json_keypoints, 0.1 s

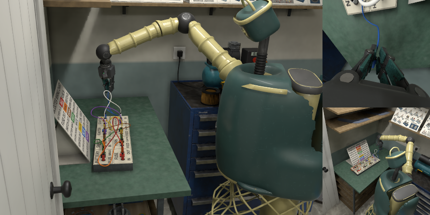R 823 -333 175, -1 -25 -97, 100 -8 1, 11. Base. Camera 211 1372 813, 16 -91 -38, -98 -19 4
{"arm": {"points": [824.4, -302.1, 291.4, 807.3, -331.3, 175.3, 837.9, -333.8, 175.5]}, "base": [0.0, 0.0, 0.000]}

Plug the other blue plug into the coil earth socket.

{"arm": {"points": [802.6, -280.6, 306.2, 778.1, -309.2, 191.5, 803.6, -317.9, 191.4]}, "base": [-0.1, 0.0, 0.000]}
